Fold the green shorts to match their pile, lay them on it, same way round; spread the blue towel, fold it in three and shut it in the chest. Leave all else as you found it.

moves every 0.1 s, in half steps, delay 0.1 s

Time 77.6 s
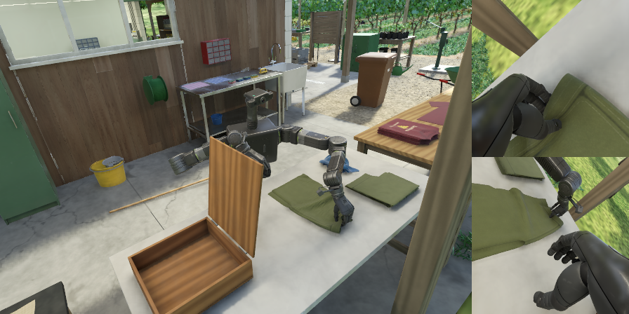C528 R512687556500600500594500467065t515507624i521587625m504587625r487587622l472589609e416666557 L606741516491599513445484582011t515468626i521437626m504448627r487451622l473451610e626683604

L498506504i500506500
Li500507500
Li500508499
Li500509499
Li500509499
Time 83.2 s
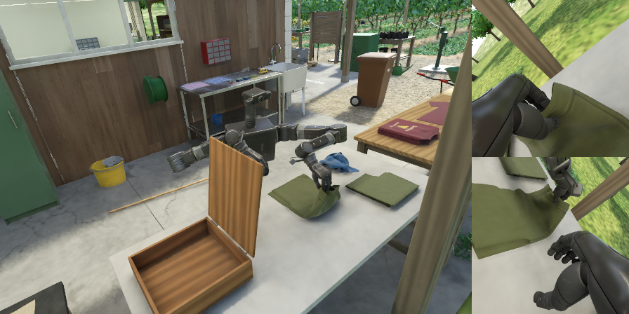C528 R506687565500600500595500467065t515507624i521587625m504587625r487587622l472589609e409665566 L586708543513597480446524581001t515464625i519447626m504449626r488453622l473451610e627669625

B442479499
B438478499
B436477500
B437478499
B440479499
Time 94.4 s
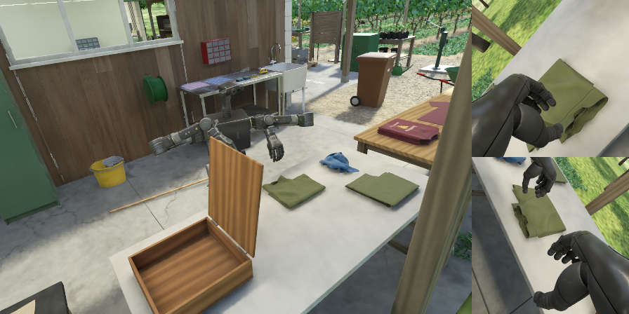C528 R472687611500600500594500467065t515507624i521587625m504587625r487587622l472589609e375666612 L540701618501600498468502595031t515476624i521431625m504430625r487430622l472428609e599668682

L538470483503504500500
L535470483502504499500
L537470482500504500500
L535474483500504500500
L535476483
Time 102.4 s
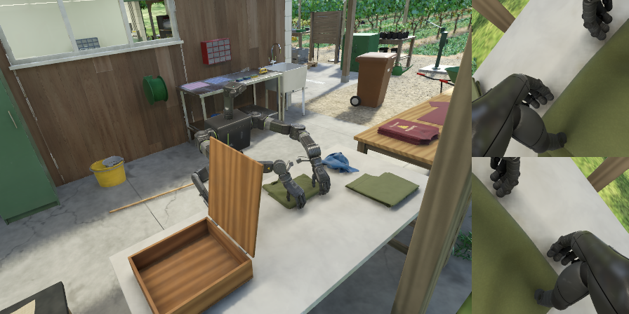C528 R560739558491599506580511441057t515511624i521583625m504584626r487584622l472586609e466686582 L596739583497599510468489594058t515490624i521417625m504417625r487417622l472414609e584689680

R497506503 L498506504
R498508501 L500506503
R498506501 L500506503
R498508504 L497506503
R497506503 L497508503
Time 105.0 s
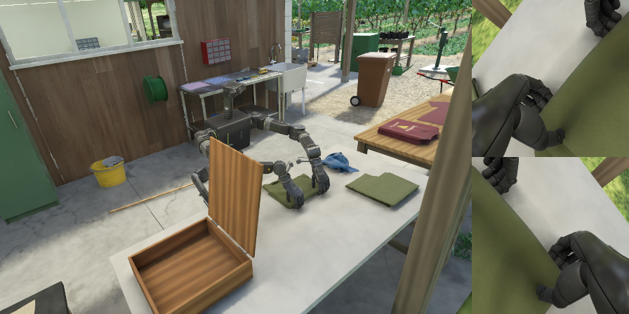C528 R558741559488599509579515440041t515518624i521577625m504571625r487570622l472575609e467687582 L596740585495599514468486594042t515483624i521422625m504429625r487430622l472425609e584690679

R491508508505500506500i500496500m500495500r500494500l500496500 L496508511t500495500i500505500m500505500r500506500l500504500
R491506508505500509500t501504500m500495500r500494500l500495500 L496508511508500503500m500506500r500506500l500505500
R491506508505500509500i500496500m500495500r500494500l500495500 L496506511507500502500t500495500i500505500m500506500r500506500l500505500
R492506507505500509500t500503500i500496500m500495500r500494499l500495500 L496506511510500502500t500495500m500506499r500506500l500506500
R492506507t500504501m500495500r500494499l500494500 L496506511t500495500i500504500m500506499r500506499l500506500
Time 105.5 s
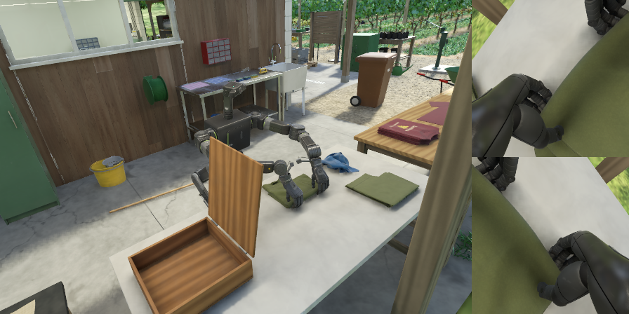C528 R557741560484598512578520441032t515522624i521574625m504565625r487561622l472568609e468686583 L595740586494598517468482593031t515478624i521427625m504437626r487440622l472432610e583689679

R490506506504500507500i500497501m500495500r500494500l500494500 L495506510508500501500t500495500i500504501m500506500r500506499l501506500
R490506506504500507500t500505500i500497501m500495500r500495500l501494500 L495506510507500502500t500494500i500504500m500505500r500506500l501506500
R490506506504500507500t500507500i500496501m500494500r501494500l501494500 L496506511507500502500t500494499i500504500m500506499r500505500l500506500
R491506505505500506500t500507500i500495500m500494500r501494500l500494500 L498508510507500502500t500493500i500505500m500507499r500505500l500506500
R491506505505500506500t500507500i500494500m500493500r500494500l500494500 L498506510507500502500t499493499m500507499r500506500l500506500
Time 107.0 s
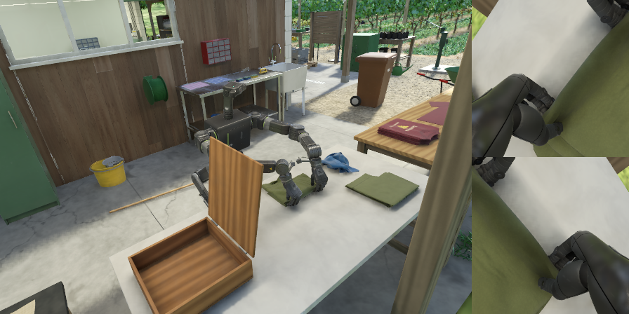C528 R555741562478596517576528442008t516529625i521554627m503551626r487548622l472549610e470686584 L594741588492597524469474591013t516472625i521443626m504445625r487451622l472449609e582688677

R496506501t500520495i499490496m501495498 Lt503468487
Rt502531489i499485493m501492496
Rt503536485i498482491m501491495 Li499516493m500509496
Rt503536485i497482492m501490495 Lt502472488
Ri496482492 Lm500510496l500501500
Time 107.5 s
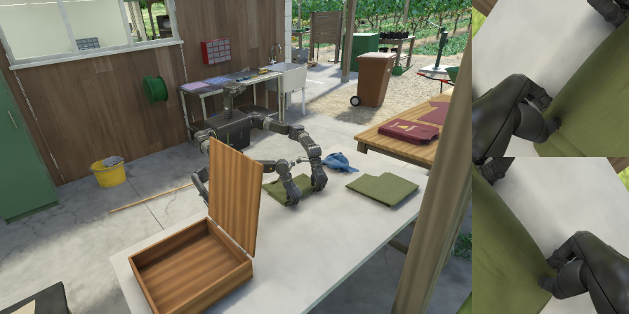C528 R555741562478596517576528442005t517531625i523552626m505550625r487548622l472549610e470686584 L594741589492597525469474592006t517466623i519444625m504445625r487449622l472448610e582689677

Lr501502500
Li501517493
hold
Lt502471488
hold
hold
Ll500501500
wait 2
R494494500 L501498504502498499500
R493484501 L501486507
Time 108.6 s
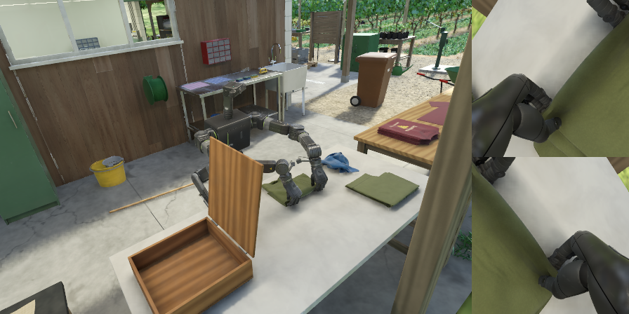C528 R555741562478596517576528442004t517532625i521553626m507550626r487548622l472549610e470686584 L594741589492597525469474592006t517466624i519444625m503446625r488450622l472450610e582688677

R494472502 L499474508m501510496r500502499
R493464504 L498464510i501518493
R492456507499500498500i498480491 L498458510
R490456506t502533486 L496456511t501472488m502510495r500502500
R488454508499500498500 L495456512i500518493r500503500l500501500
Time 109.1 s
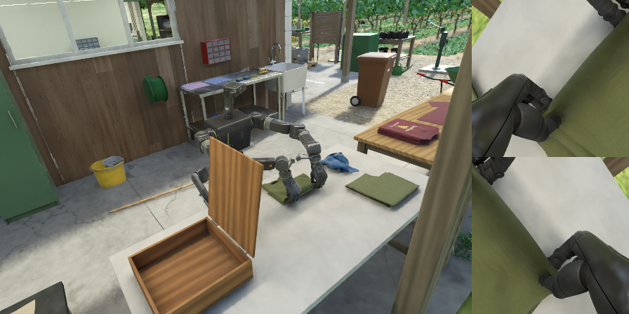C528 R554735563478596517577528442004t517533625i522553626m507550626r487548622l472549610e468683583 L593734590492596525468474591004t517464624i519444626m503446626r487451622l472450610e584685679

R488454510499500498500 L492454515499498498500
R488452513497500497500 L492452518t501471487i501519492m501511495
R485452516 L490450519497500500500
R483448517497500497500 L487450522497500500500
R483448520 L484448521t499470487i492516493
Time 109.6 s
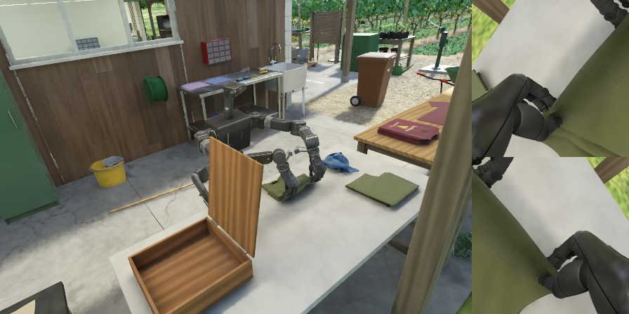C528 R552724565479597515577526442004t517533625i522553626m507551626r487548622l472549610e464678581 L591724593492597524468475591004t521465624i528447625m505446626r487452623l472451610e586681683

R483446523497500497500e481472493 L481448524499500498500i491515494e511474519
R481446524e482470494 L481448524497500500500i493517493
R478448527497500497500 L481448527t499471487i498520492m500511495
R478448527 L481448527497500500500t499471487
R478448527497500497500 L481448527
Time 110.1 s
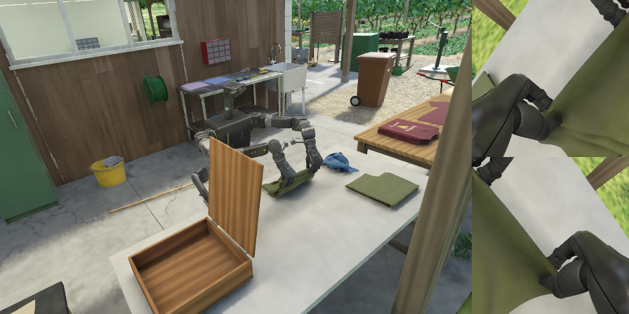C528 R548713571482597513578523441004t517533625i522553627m507551626r487548622l472549610e459672579 L587713598493597521468477592003t520464624i521444627m505447626r487453622l472451610e589676688

R478448527 L481448527499500498500t499470487
R479448528499500496500 L481446527497500500500m500511494
R479448528 L478448527
R479448528 L479450528497500500500i497520491
R478450527499500498500 L478450527m500512494
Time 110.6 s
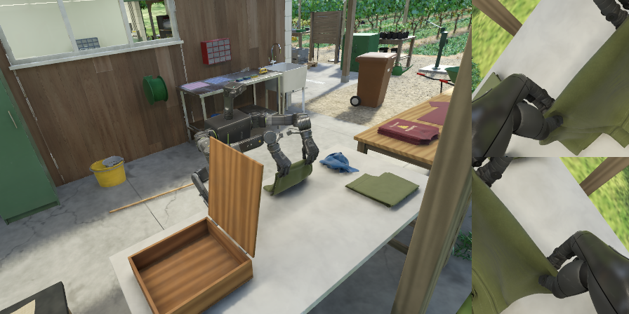C528 R544701577484598512578520441004t517533625i522553626m507551626r487548622l472549610e455667578 L583701604493598520468479592003t520464624i522444627m504447626r487452622l472451610e591671692

R481450527 L479450528497500500500
R479452528499500498500e489474502 L479452528499500498500
R479452528499500498500e489472502 L479452528t499469486i498521491e502474517
R478454527499500498500e487472503 L478454527499500498500m503511495
R478454527499500498500 L478454527497500500500
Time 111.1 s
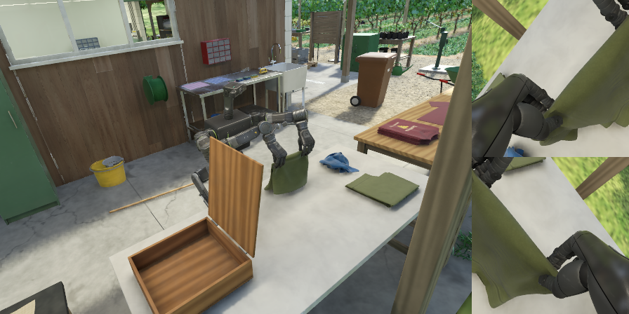C528 R539690583486598511578518440004t517533625i522553627m507551626r487548622l472549610e452661579 L578690610495598518467481593003t519464624i521444627m501448626r487453622l472451610e592666696

R478456527499500498500 L479456528497500500500
R481460527499500498500 L481458527497500500500
R481460527 L480462525
R480462525499500498500 L481462524
R481464524 L481464524499500498500
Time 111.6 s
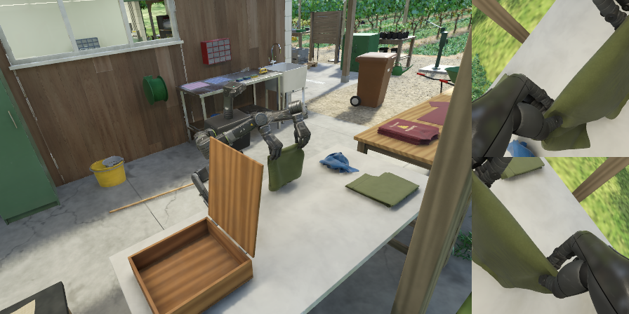C528 R535681589487599510578516440004t517533625i522553627m507551626r487548622l472549610e450656580 L574681616495599516467483593003t519464624i521444627m502448627r487453622l472451610e592662699

R483466523499500498500 L483466523
R484468521500500497500 L484470521497500500500
R486472520 L486470520
R486476517499500498500 L486476517
R489482512 L489482512
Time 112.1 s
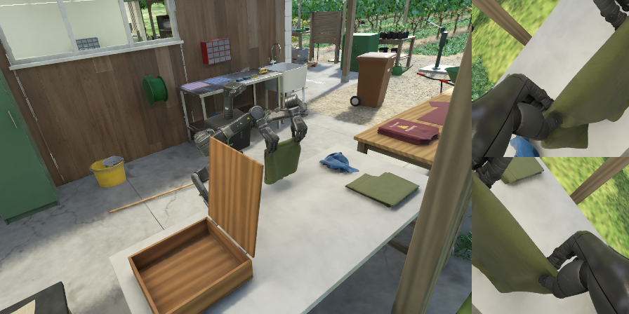C528 R532674594488599509579515440004t517533625i522553627m507551626r487548622l472549610e449653580 L570674621495599514467485593003t519464624i521444627m502448627r487453622l472451610e592659701

hold
hold
hold
hold
hold
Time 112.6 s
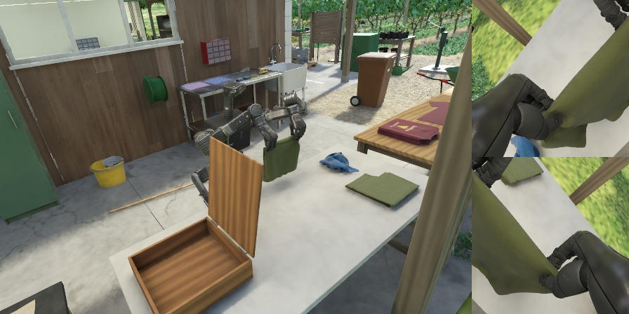C528 R531673594489599508579514440003t517534625i522553627m507551626r487548622l472549610e448653580 L570673622495599514467485593003t519464624i521444627m502448627r487453622l472451610e592659701

hold
B501501500
B508505500
B518511500
B530518499
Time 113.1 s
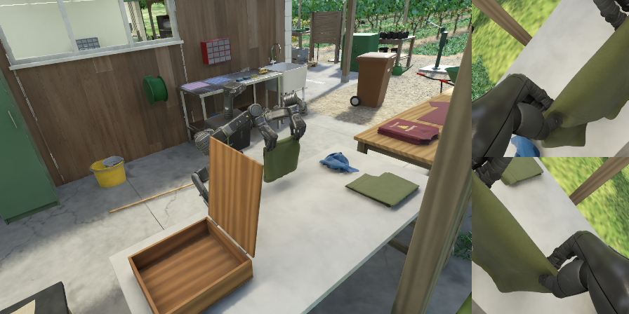C528 R532672594489599508579514440003t517534625i522554627m507551626r487548622l472549610e452653579 L571672621496599514467485593003t519464624i521444627m502448627r487453622l472451610e596659700

B541524499
B550529499
B555533500
B557534499
B557534499
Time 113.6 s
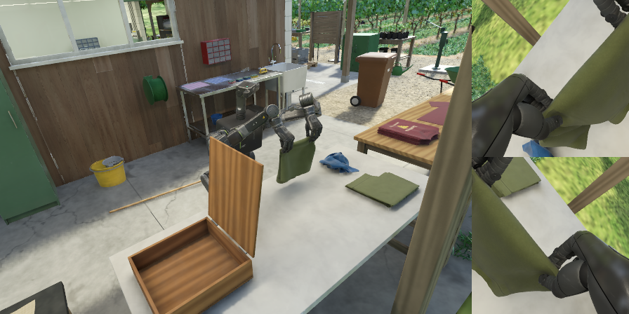C528 R558673584488599509579514440003t517534625i522554627m507551626r487548622l472549610e479653569 L597673611495599514467485593003t519464624i521444627m502448627r487453622l472451610e623659689

B553532499
B547529499
B539524499
L493494504499500498500 B530517500
L493496501 B518510500
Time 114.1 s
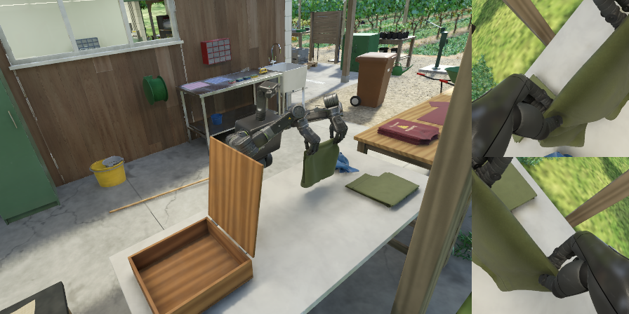C528 R587673574488599508578515440003t517534625i522554627m507551626r487548622l472549610e503653560 L626673601495599514468485593003t519464624i521444627m502448627r487453622l472451610e648658680

B507505500
B503509500
B505521500
B510535500
B514547500
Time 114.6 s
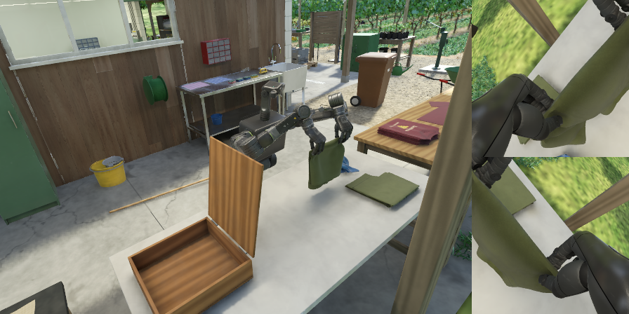C528 R590672575490599509578513439003t517534625i522554627m507551626r487548622l472549610e512653563 L629672602497599514468486594003t519464624i521444627m502448627r487453622l472451610e657659683

B517556500
B518560500
B519561500
B518558500
B516554500
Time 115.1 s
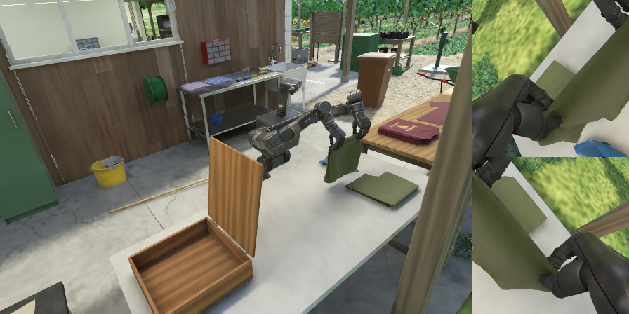C528 R621673587488599508578514440003t517534625i522554627m507551626r487548622l472549610e541653574 L660673614495599514468485593003t519464624i521444627m502448627r487453622l472451610e686659694

B513546500
B510534500
B506521500
B502508500
hold
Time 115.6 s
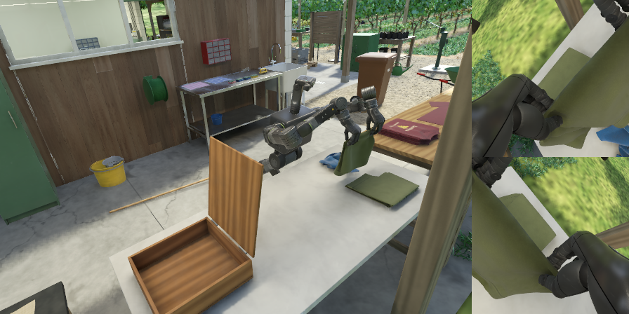C528 R640673594488599508578514440003t517534625i522554627m507551626r487548622l472549610e556653580 L679673621495599514468485594003t519464624i521444627m502448627r487453622l472451610e701658700

hold
hold
hold
hold
hold
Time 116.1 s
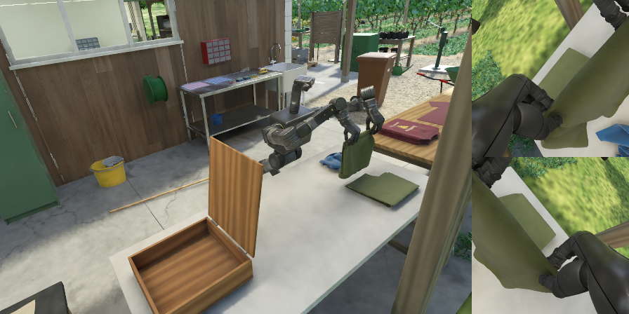C528 R639673594488599508578514440003t517534625i522554627m507551626r487548622l472549610e556653580 L678673621495599514468485594003t519464624i521444627m502448627r487453622l472451610e701659700

hold
hold
hold
R498498501
hold
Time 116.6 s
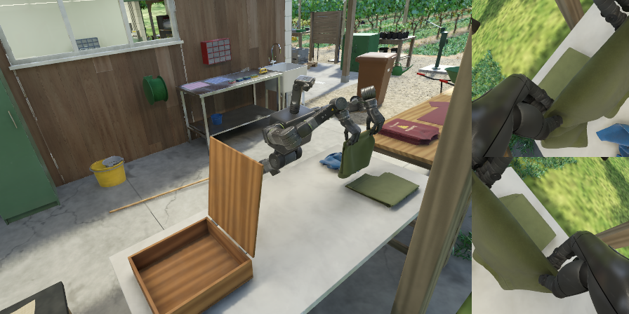C528 R639673594489599508578514440003t517534625i522554627m507551626r487548622l472549610e556653580 L678673621496599514468485594003t519464624i521444627m502448627r487453622l472451610e701659700

hold
hold
hold
hold
L498498501
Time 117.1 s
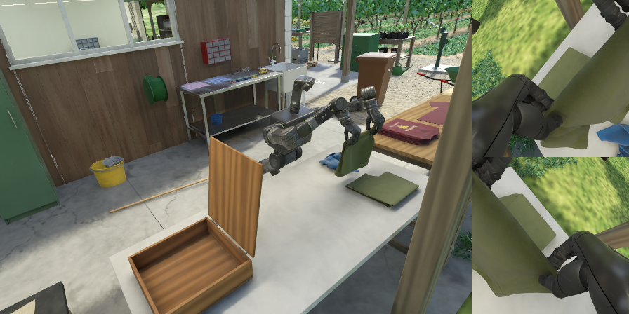C528 R639673594489599508578514440003t517534625i522554627m507551626r487548622l472549610e556653580 L678673621496599514468485594003t519464624i521444627m502448627r487453622l472451610e701659700

hold
hold
hold
hold
hold
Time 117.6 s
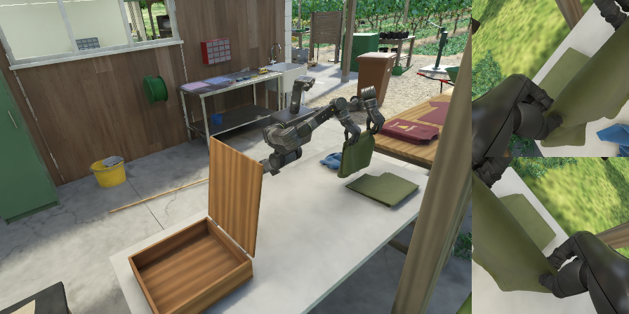C528 R639673594489599508578514440003t517534625i522554627m507551626r487548622l472549610e556653580 L678673621496599514468485594003t519464624i521444627m502448627r487453622l472451610e701659700

hold
hold
hold
hold
hold
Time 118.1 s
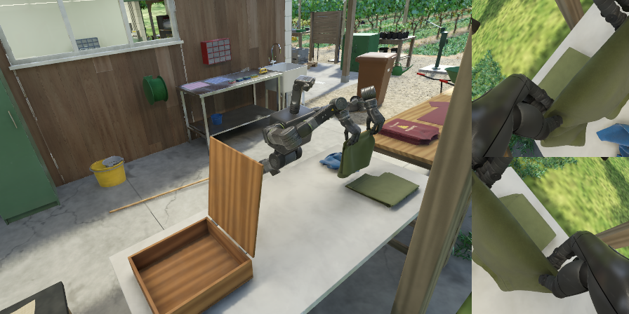C528 R639673594489599508578514440003t517534625i522554627m507551626r487548622l472549610e556653580 L678673621496599514468485594003t519464624i521444627m502448627r487453622l472451610e701659700

hold
hold
hold
hold
hold
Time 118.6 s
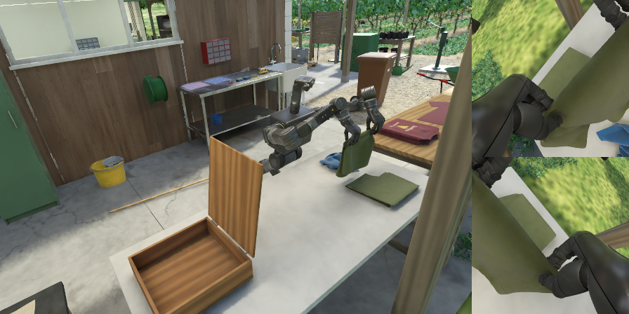C528 R639673594489599508578514440003t517534625i522554627m507551626r487548622l472549610e556653580 L678673621496599514468485594003t519464624i521444627m502448627r487453622l472451610e701659700

hold
hold
hold
hold
hold
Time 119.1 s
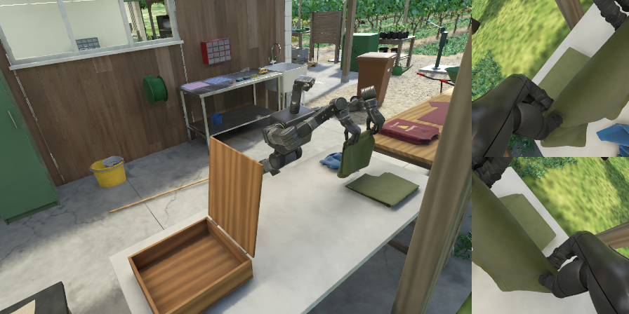C528 R639673594489599508578514440003t517534625i522554627m507551626r487548622l472549610e556653580 L678673621496599514468485594003t519464624i521444627m502448627r487453622l472451610e701659700

hold
hold
hold
hold
hold
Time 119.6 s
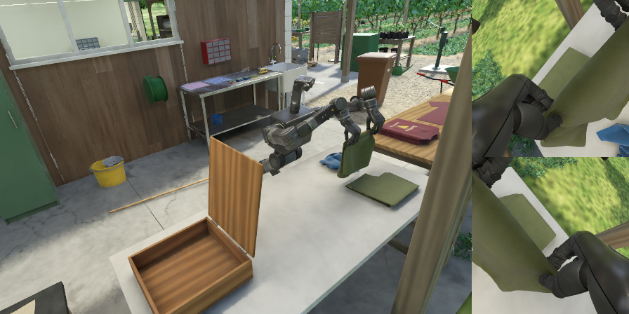C528 R639673594489599508578514440003t517534625i522554627m507551626r487548622l472549610e556653580 L678673621496599514468485594003t519464624i521444627m502448627r487453622l472451610e701659700

hold
hold
hold
hold
hold
